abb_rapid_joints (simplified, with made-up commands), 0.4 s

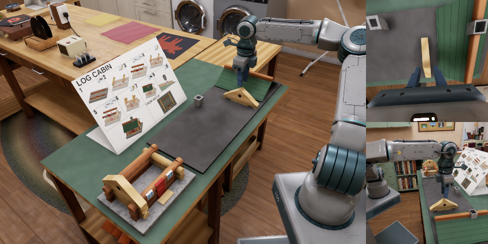R joints -59 -59 -93 91 -59 87 9, 210 -509 116, 1 0 -100, -64 -77 0, 34. Torso joints 455. Camera 457 456 721, 1 -77 -64, -100 4 -6
MoveAbsJ [-59.2,-59.1,-92.8,91.4,-59.0,86.6,9.0], v10, fine, tool0;
g_MoveTo 33.8;
Set_torso [454.5];

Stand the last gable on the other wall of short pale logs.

MoveAbsJ [-59.4,-59.6,-93.5,92.3,-59.7,85.5,9.6], v10, fine, tool0;
